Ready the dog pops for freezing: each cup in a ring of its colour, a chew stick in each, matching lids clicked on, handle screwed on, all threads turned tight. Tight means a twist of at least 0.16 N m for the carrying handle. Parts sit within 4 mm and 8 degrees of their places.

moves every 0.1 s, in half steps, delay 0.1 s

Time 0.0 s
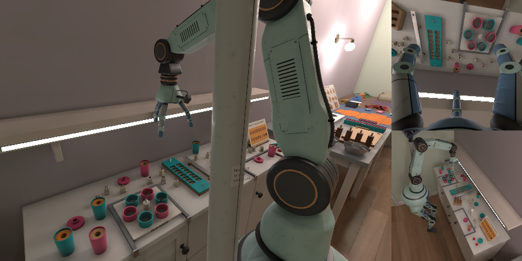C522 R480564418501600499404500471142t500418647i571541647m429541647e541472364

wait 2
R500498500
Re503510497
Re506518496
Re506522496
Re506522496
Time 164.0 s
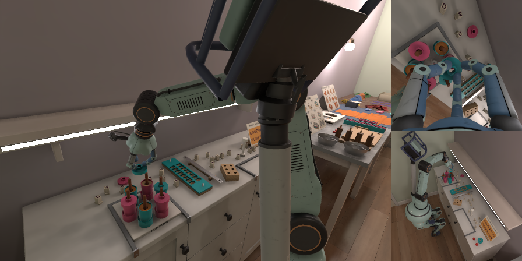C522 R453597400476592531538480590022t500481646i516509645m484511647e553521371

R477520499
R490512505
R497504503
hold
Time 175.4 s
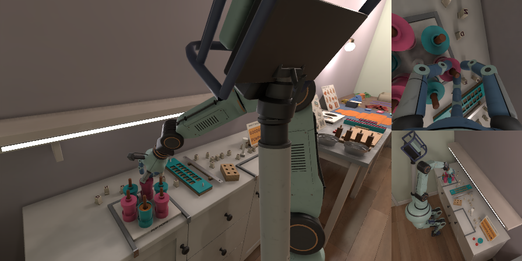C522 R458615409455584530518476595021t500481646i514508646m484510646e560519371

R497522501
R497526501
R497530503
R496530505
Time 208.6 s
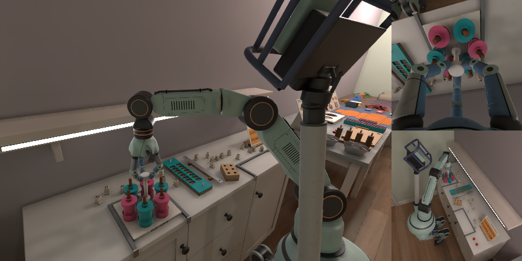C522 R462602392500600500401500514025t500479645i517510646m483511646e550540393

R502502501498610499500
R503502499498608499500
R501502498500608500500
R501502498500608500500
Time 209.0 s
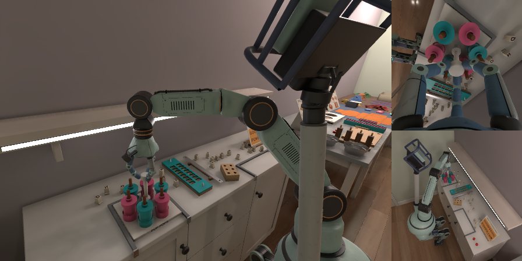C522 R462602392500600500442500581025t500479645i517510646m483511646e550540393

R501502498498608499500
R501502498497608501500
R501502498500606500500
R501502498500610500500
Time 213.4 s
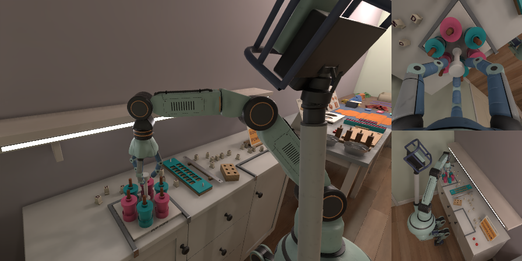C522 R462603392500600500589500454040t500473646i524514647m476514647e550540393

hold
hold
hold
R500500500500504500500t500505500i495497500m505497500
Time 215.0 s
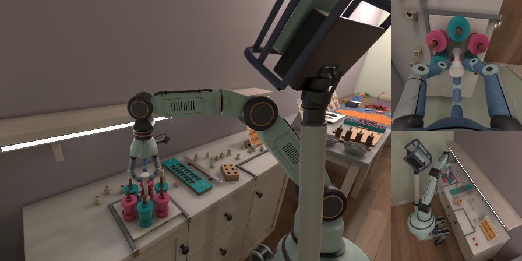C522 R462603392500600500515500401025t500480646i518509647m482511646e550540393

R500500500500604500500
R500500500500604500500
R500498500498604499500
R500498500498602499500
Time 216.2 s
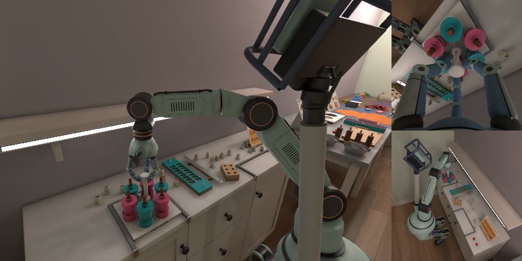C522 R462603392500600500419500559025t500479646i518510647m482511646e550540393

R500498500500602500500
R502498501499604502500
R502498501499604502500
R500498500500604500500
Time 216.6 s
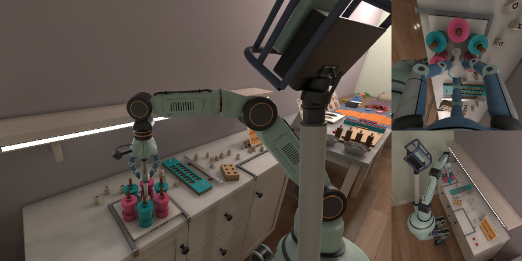C522 R462603392500600500485500599025t500479646i518510647m482510646e550540393

R500498500500602500500
R500498500500602500500
R500498500498602499500
R500498500497602501500
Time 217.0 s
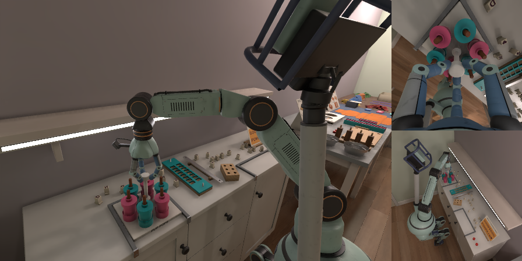C522 R462603392500600500559499580025t500479646i518510647m482510646e549541393

R500498500499598502500t500513494i482492490m515489491
R500498500500562500500t500514493i480491489m517488490
hold
Rt500510496i486493493m512491494
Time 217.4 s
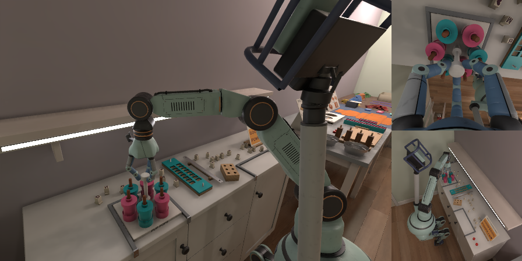C522 R462603392500600500596500529025t500479646i518510647m482510646e550540393

Rt500509496
hold
hold
R501496498
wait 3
R500496500500496500500t500505498i493496497m506495497
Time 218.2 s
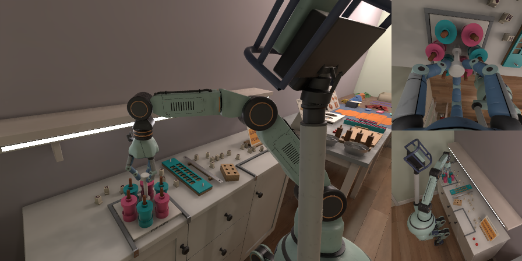C522 R462603392500600500596500528026t500479646i518510647m482510646e549540393

R500496500500488500500t500501500i499500500m501500500
R500496500502474501500t500498500i502501500m498501500
R501498498502460501500t500496500i504502500m497502500
R501500498500432500500t500494499i506503499m496503499
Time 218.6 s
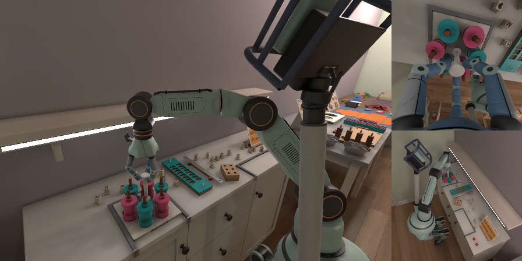C522 R462602392500600500591500541029t500477646i519511647m480511647e549540393

R500502500500406500500t500495500m496503500
R499502502500396500500
R500500500502396501500i501501500
R500500500502394501500
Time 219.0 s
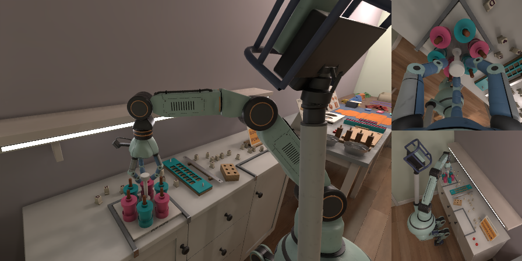C522 R462603392500600500544500590040t500472646i524514646m476514647e550540393

R500500500500396500500
R500500500501396498500
R500500500502394501500
R500500500502394501500
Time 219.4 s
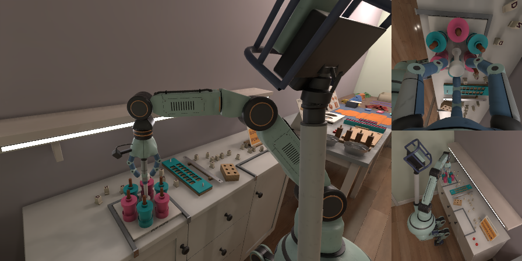C522 R462603392500600500467500594040t500472646i524514646m476514647e549540393

R500500500500392500500
R500502500500394500500
R500502500502394501500
R500500500502396501500
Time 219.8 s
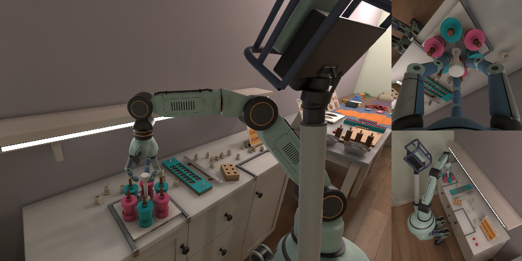C522 R462603392500600500409500542040t500472646i524514646m476514647e550540393

R500500500501394498500
R500500500501396498500
R500500500502394501500
R500500500502396501500
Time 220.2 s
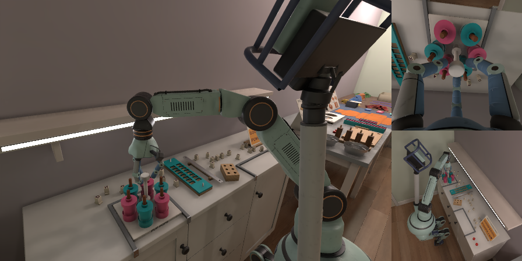C522 R462603392500600500407500465040t500472646i524514646m476514647e549541393

R500500500500394500500
R500500500500394500500
R500500500502396501500
R500500500502396501500
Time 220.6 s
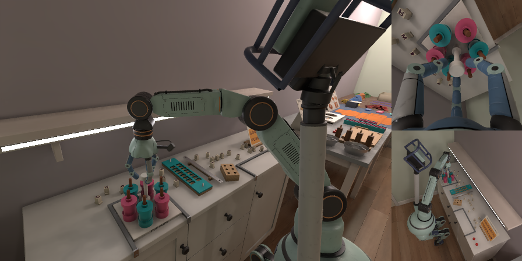C522 R462603392500600500461500408040t500472646i524514646m476514647e550540393

R500500500502396501500
R500500500500394500500
R500500500500394500500
R500502500502394501500
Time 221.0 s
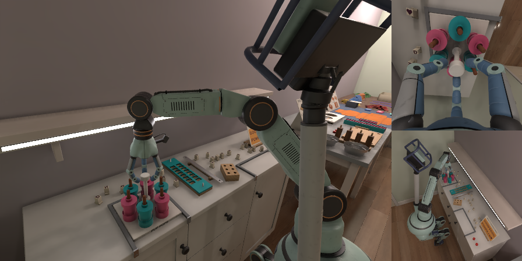C522 R462603392500600499538499408040t500472646i524514646m476514647e550540393

R500500500502396501500
R500500500502396501500
R500500500502402501500
R500500500500438500500
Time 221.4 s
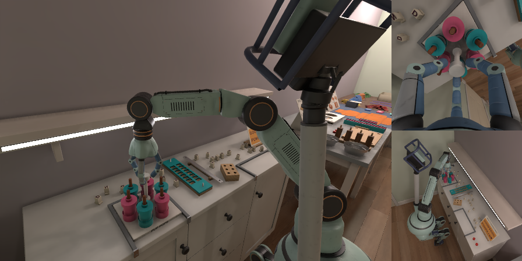C522 R462603392500600500592500461040t500472646i524514646m476514647e549540393

R500500500500478500500
hold
hold
R500500500500504500500t500504500i496498500m504498500
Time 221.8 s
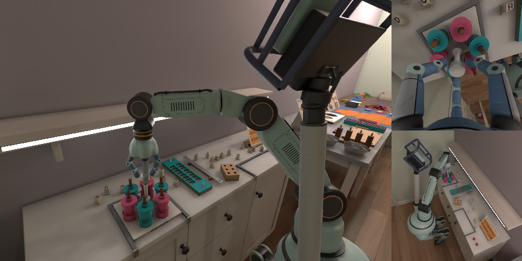C522 R462603392500600500598500479040t500472646i524514646m476514647e549540393

R500500500500510500500
R500500500500516500500t500504500i496498500m505498500
R500500500500522500500t500504500i496497500m505497500
R500500500500534500500t500504500i496497500m504497500
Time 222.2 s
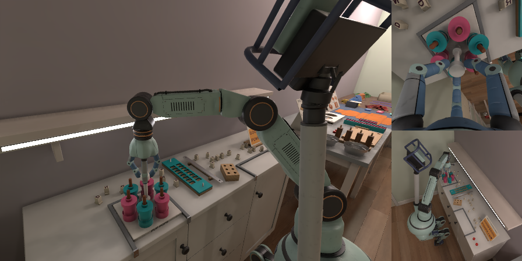C522 R462603392500600500596500470032t500476646i521512646m480512647e549540393

R500500500500550500500t500504500i496497500m502499500
R500500500498572499500t500502499i497499498m504497498
R500500500498594499500t500507497i489495495m511492495
R500500500500602500500t500512494i483492491m517489490
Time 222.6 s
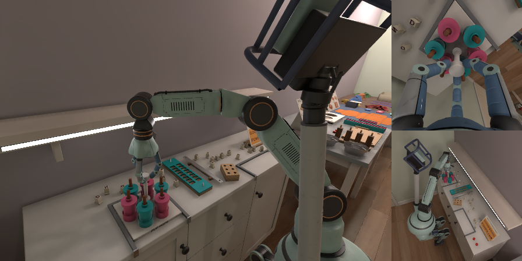C522 R462603392500600500573500432028t500478647i519510647m482512647e549540393

R500500500500604500500t500515493i481490490m519487489
R500500500498604499500i481491490
R500500500498606499500
R500500500500602500500t500514494
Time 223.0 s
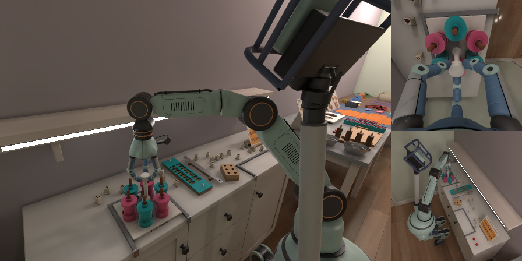C522 R462603392500600500504500400025t500479646i518510646m483511646e549540393

R500498500500602500500
R500498500498604499500
R500500500498602499500
R500498500500604500500
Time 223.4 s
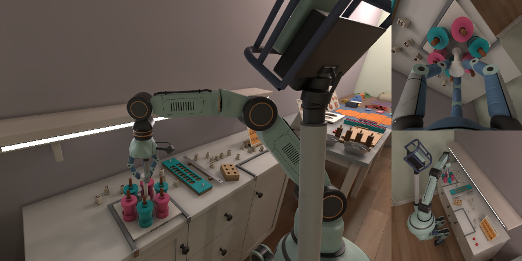C522 R462603392500600500432500426025t500479646i518510646m483511646e549541393

R500498500500604500500
R500498500497604501500
R500498500497602501500
R500498500500602500500
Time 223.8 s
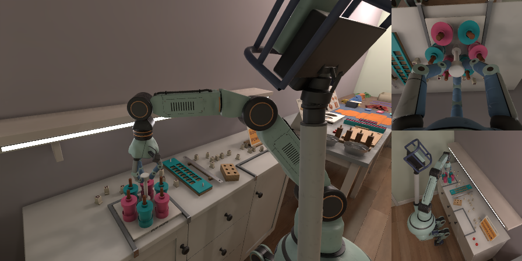C522 R462603392500600500400500496025t500479646i518510646m483511646e549540393

R500498500500602500500
R500498500499602502500
R500498500497602501500
R500498500498604499500i481492490m517487489
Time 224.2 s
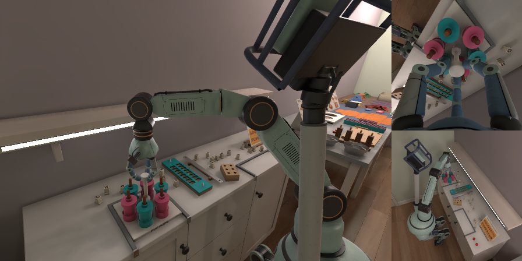C522 R462603392500600500426500567025t500479646i518510646m483511646e550540393

R500498500500604500500
R500498500500606500500
R500498500499602502500
R500498500499604502500
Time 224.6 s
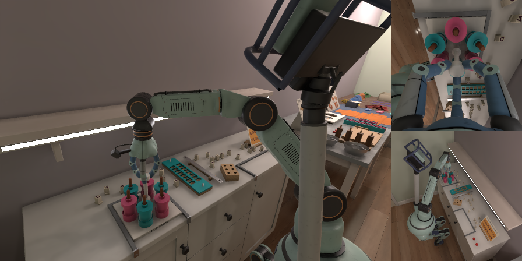C522 R462603392500600500495500600025t500479646i518510646m482510646e549541393

R500498500498604499500
R500498500498602499500
R500498500500604500500
R501498498500604500500
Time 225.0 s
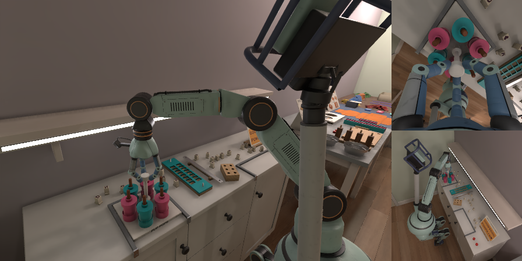C522 R462603392500600500567500574025t500479646i517510646m482510646e549541393

R500498500500596500500
R500498500500560500500
R500498500500520500500
Rt500509496i488494494m513490493
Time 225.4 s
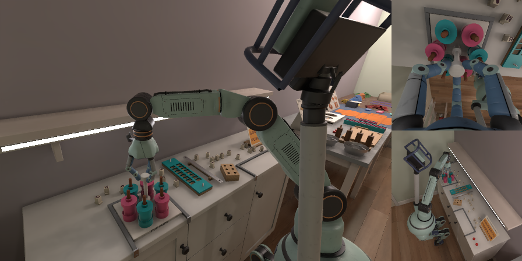C522 R462603392500600500596500528025t500479646i517510646m482510646e549541393

hold
Rt500507497i491495496m510493495
R500498500500494500500t500503499i497498499m503497499
R500498500500486500500t500499500i501501500m499500500
R500498500500474500500t500497500i502501500m498502500
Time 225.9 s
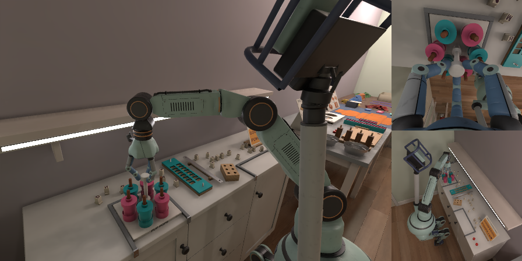C522 R462603392500600500596500529026t500479646i518511646m481510647e549541393

R500500500502460501500t500495500i504502500m497503500
R500500500502432501500t500494500i505502500m495504499
R501500498500408500500t500496500m496502500
R500500500500398500500
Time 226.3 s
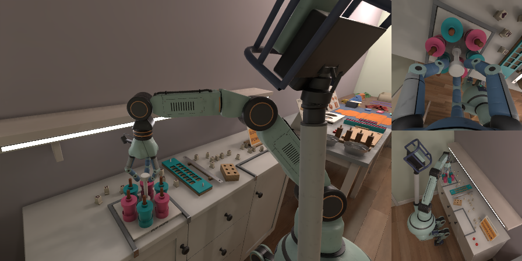C522 R462603392500600501581500559035t500474646i521513646m478513647e549540393

R500502500500396500500
R500502500500396500500
R500500500502396501500
R500500500502396501500
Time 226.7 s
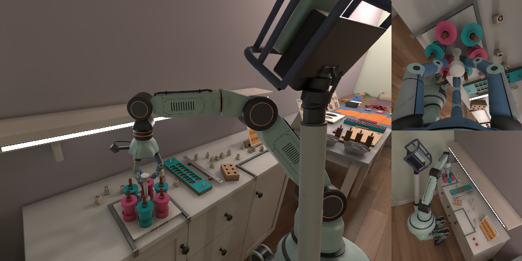C522 R462603392500600500515500599040t500472646i524514647m476514647e550540393

R500500500500394500500
R500500500500392500500
R500500500502396501500
R500500500502396501500
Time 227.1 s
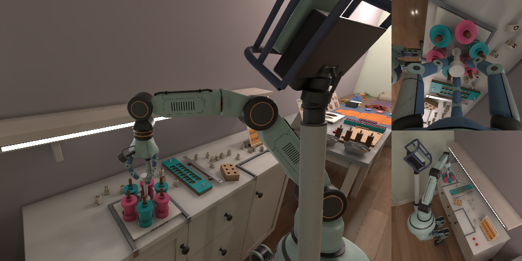C522 R462603392500600500440500580040t500472646i524514647m476514647e550540393

R500500500501396498500
R500500500501394498500
R500500500500394500500
R500500500502394501500
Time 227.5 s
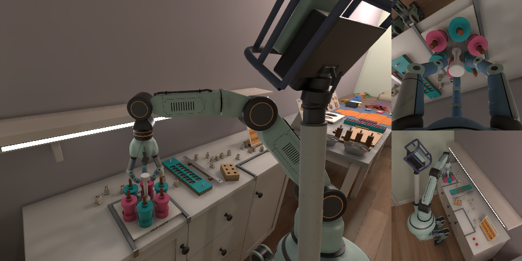C522 R462603392500600500401500514040t500472646i524514647m476514647e549540393

R500500500502394501500
R500502500500394500500
R500500500500396500500
R500500500502394501500
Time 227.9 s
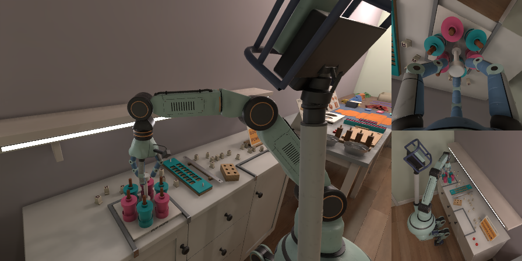C522 R462603392500600500421500438040t500472646i524514647m476514647e550540393

R500500500502394501500
R500500500502394501500
R500500500502394501500
R500500500500394500500
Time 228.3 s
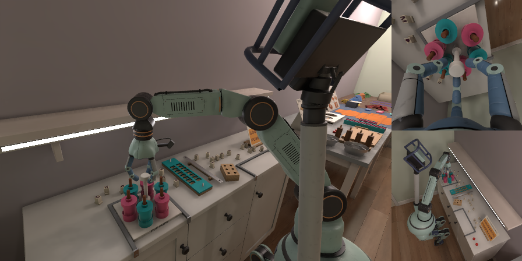C522 R462603392500600500489500401040t500472646i524514647m476514647e550540393

R500500500501396498500
R500502500502396501500
R500502500502394501500
R500500500502396501500
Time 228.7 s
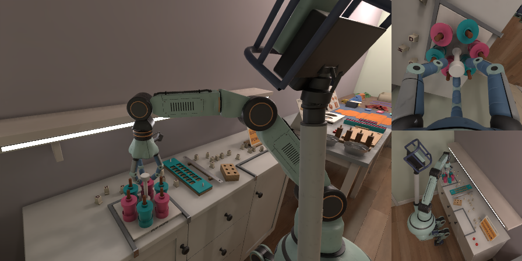C522 R462603392500600500564500423040t500472646i524514647m476514647e549540393

R498500499500402500500
R500500500500438500500
R500500500500478500500
hold
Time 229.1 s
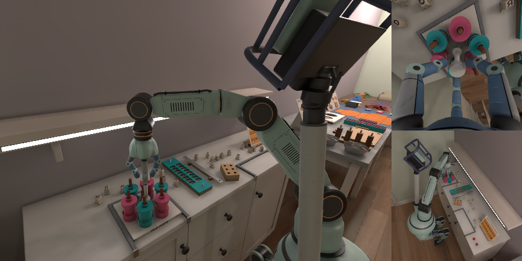C522 R462603392500600500598500478040t500472646i524514647m476514647e549541393

hold
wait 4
R502502501
hold
R500500500
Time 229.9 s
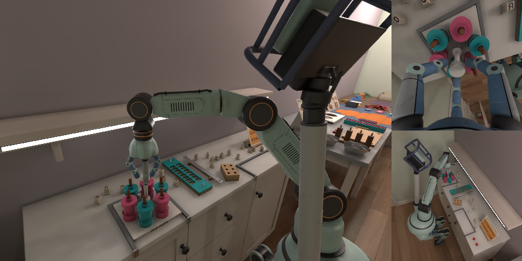C522 R462604392500600500598500479040t500472646i524514647m476514647e549540393

hold
R500500500500502500500t500504500i496497500m505497500
R500500500500506500500
R500500500500512500500t500504500i496497500m505497500
R500500500500518500500t500504501i496498500m505497500
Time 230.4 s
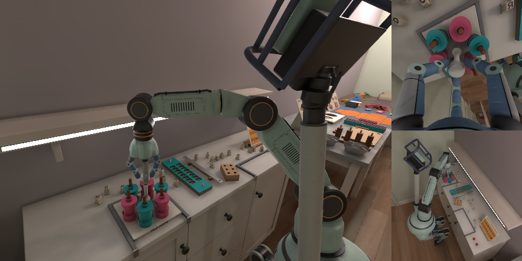C522 R463604392500600500597500477034t500475646i521512647m479512647e550540393

R500500500500528500500t500504501i496498500m505497500
R500500500500540500500t500505500i498499500m501500499
R500500500500560500500t500504498i495497498m506496497
R500500500500584500500t500509495i487493493m513491493
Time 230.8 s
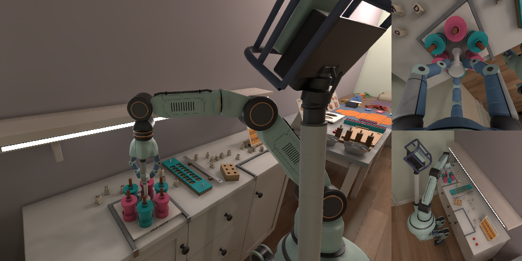C522 R463603392500600500590500457028t500478648i519511647m482511648e550540393

R500500500498598499500t500513493i482491490m518488490
R499500502498602499500t500511495i485493492m515490492
R499500502500602500500t500512495i484492492m516489491
R500498500500606500500t500513494i482491491m518488490
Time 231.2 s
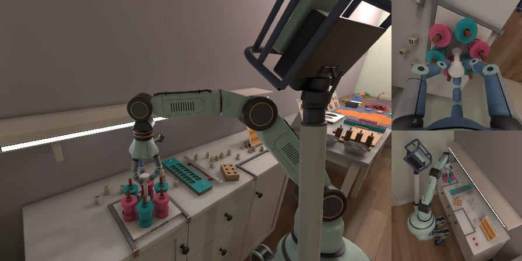C522 R462604392500600500543500410026t500479646i518510646m483511647e549541393

R500498500500604500500t500514494i481490490m518487489
R500498500498602499500
R500498500498602499500
R501498503500604500500
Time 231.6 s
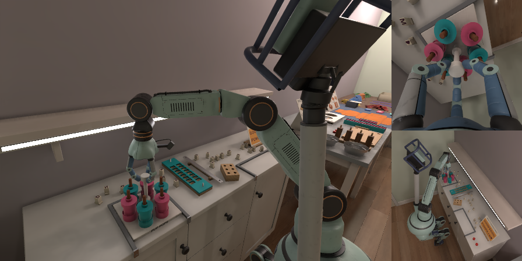C522 R462604392500600500466500406025t500479646i518510646m483511647e549540393

R502498501500604500500
R500498500498604499500
R500498500497602501500
R500498500500604500500
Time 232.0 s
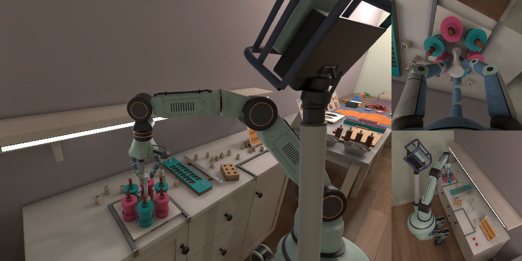C522 R462604392500600500410500457025t500479646i518510646m483511646e549541393

R500498500500604500500
R500498500498604499500
R502498501497606501500
R500498500499602502500
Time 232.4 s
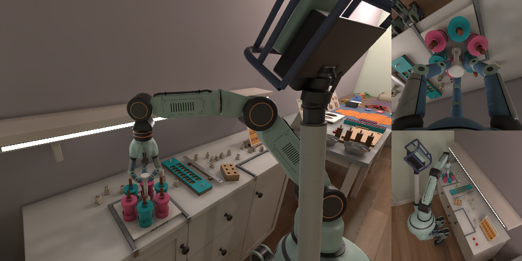C522 R462604392500600500406500534025t500479646i518510646m483510646e549541393

R501498498500602500500
R501498498498604499500
R500498500498606499500
R500498500500604500500
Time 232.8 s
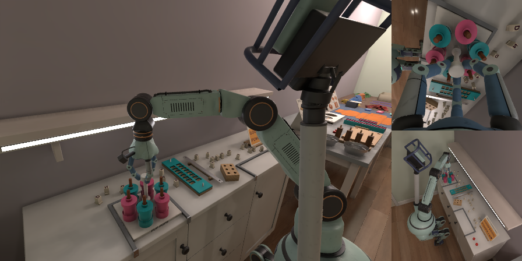C522 R462604392500600500457500590025t500479646i518510646m483510646e549540393

R500498500500604500500
R501498498499604502500
R500498500499604502500t500514493i481491490m518486489
R500498500500602500500
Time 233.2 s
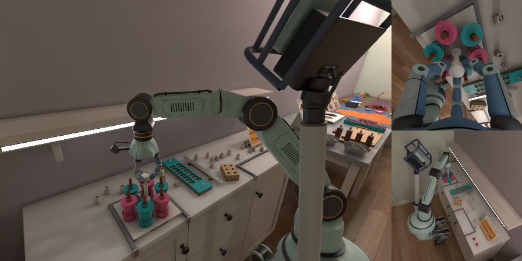C522 R463604392500600500534500594025t500479646i518510646m483510646e550540393

R498498499500602500500
R498498499500604500500
R500498500500580500500
R500498500499538502500
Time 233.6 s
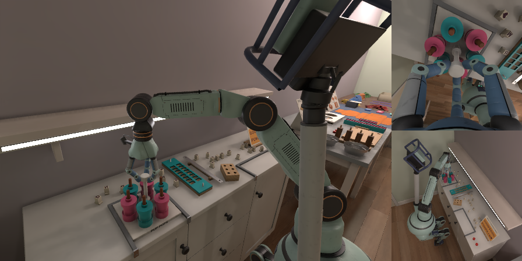C522 R462604392500600500590499543025t500479646i517510646m482510646e549541393

hold
R500498500500500500500t500512495i485492492m515488491
Rt500510496i488494494m512490493
hold
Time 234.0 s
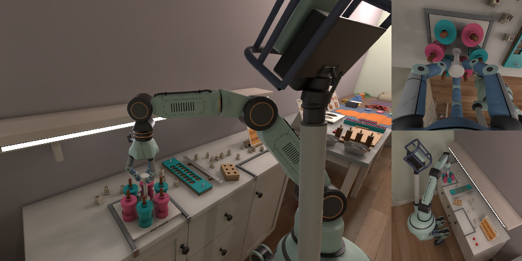C522 R462604392500600500596500527025t500479646i517510646m482510646e549540393

hold
R500498500
R500496500
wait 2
R500496500500494500500t500505498i494497497m507495497
R500496500500488500500t500500501i499500500m501500500
R500496500500476500500t500498500i502501500m498501500
